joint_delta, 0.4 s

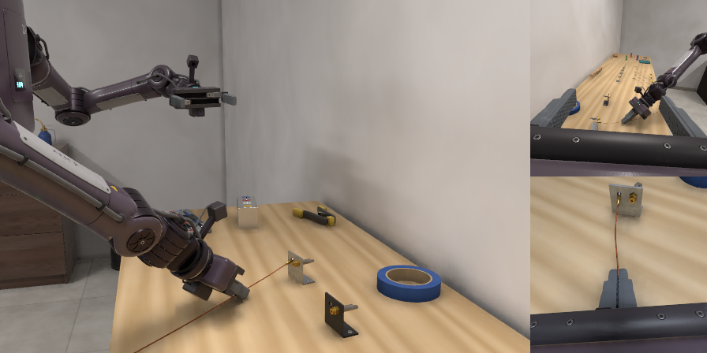R joints 41 70 -87 106 0 -12 -115, 499 -213 16, 64 42 -65, 55 -83 0, 1. L joints 23 58 -19 108 -45 39 -128, 493 115 335, 17 -98 -7, -99 -17 -2, 110. Torso joints 778. Camera 355 -1005 373, 23 95 -19, 97 -24 -1

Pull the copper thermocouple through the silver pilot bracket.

R520480514485468494514499
